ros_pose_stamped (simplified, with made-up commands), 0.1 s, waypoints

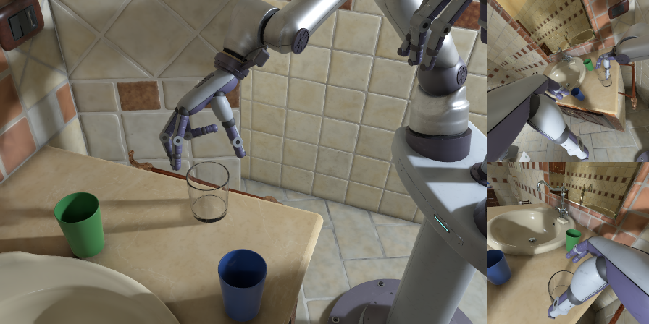R 652 25 1036, -1 47 -88, 100 0 -1, 101, tips 17 -7 137, 28 110 138, 6 110 138, -11 31 89. L 347 183 1297, 0 0 -100, -99 -14 0, 106, tips 17 12 136, 28 -115 137, 5 -116 138, -18 -116 134. Camera 762 684 1592, -20 -73 -65, -97 25 1
right_pose: {position: {x: 0.6519, y: 0.0247, z: 1.0361}, orientation: {x: -0.687, y: -0.686, z: -0.167, w: 0.173}}
right_gripper: {position: 0.1010}
right_thumb: {thumb_x: 0.0166, thumb_y: -0.0074, thumb_z: 0.1371}
right_index: {index_x: 0.0279, index_y: 0.1097, index_z: 0.1383}
right_middle: {middle_x: 0.0055, middle_y: 0.1104, middle_z: 0.1378}
right_ring: {ring_x: -0.0109, ring_y: 0.0305, ring_z: 0.0887}
left_pose: {position: {x: 0.3474, y: 0.1831, z: 1.2972}, orientation: {x: -0.754, y: 0.657, z: 0.000, w: 0.001}}
left_gripper: {position: 0.1056}
left_thumb: {thumb_x: 0.0165, thumb_y: 0.0121, thumb_z: 0.1358}
left_index: {index_x: 0.0284, index_y: -0.1149, index_z: 0.1373}
left_middle: {middle_x: 0.0055, middle_y: -0.1156, middle_z: 0.1378}
left_ring: {ring_x: -0.0176, ring_y: -0.1160, ring_z: 0.1338}

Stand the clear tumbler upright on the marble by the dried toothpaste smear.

right_pose: {position: {x: 0.6540, y: 0.0258, z: 1.0360}, orientation: {x: -0.687, y: -0.688, z: -0.164, w: 0.169}}
right_gripper: {position: 0.1004}
right_thumb: {thumb_x: 0.0166, thumb_y: -0.0066, thumb_z: 0.1367}
right_index: {index_x: 0.0284, index_y: 0.1097, index_z: 0.1383}
right_middle: {middle_x: 0.0055, middle_y: 0.1107, middle_z: 0.1379}
right_ring: {ring_x: -0.0109, ring_y: 0.0306, ring_z: 0.0889}
left_pose: {position: {x: 0.3472, y: 0.1830, z: 1.2973}, orientation: {x: -0.754, y: 0.657, z: 0.000, w: 0.000}}
